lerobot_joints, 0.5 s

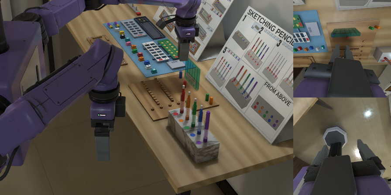R joints 155 59 55 130 -17 -110 96, 341 -202 246, 0 0 -100, 0 -100 0, 94. L joints 101 64 83 82 -48 -114 65, 547 425 124, 0 0 -100, 18 -98 0, 19. Torso joints 652. Base. Camera 442 -1065 953, -1 83 -56, 100 2 2
{"right_j1.pos": 154.9, "right_j2.pos": 59.3, "right_j3.pos": 55.3, "right_j4.pos": 129.9, "right_j5.pos": -16.8, "right_j6.pos": -110.1, "right_j7.pos": 96.3, "right_grip.pos": 100, "left_j1.pos": 100.6, "left_j2.pos": 64.4, "left_j3.pos": 83.0, "left_j4.pos": 81.8, "left_j5.pos": -48.1, "left_j6.pos": -114.2, "left_j7.pos": 65.3, "left_grip.pos": 20, "t1.pos": 652.2, "forward.pos": 0.0, "left.pos": 0.0, "turn_left.pos": 0.0}

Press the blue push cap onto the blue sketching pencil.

{"right_j1.pos": 154.9, "right_j2.pos": 59.3, "right_j3.pos": 55.3, "right_j4.pos": 129.9, "right_j5.pos": -16.8, "right_j6.pos": -110.1, "right_j7.pos": 96.4, "right_grip.pos": 100, "left_j1.pos": 97.6, "left_j2.pos": 67.6, "left_j3.pos": 81.7, "left_j4.pos": 79.3, "left_j5.pos": -52.1, "left_j6.pos": -108.6, "left_j7.pos": 55.8, "left_grip.pos": 20, "t1.pos": 652.1, "forward.pos": -0.1, "left.pos": 0.0, "turn_left.pos": 0.0}
